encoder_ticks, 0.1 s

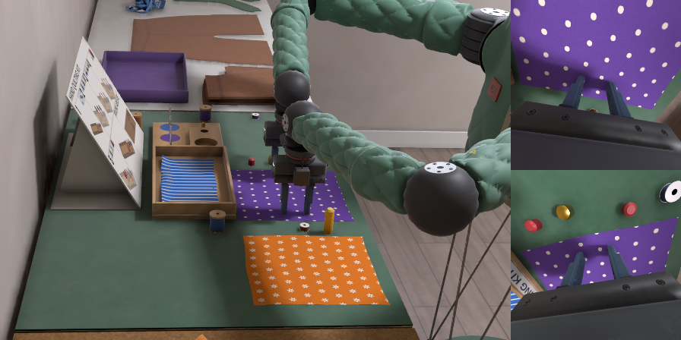R joints 93 49 -104 126 84 -79 -6, 607 -159 16, 0 0 -100, -99 13 0, 41. L joints 87 35 -97 118 -97 83 -13, 632 28 15, 0 0 -100, -99 12 0, 40. Torso joints 570. Camera 1134 1622 891, -22 -88 -43, -97 22 6
3104,2606,861,3479,3001,1151,1984,41,3039,2441,942,3394,945,2993,1904,40,570

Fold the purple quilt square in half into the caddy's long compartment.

3101,2606,860,3478,2997,1153,1984,41,3036,2442,940,3394,942,2992,1904,40,570
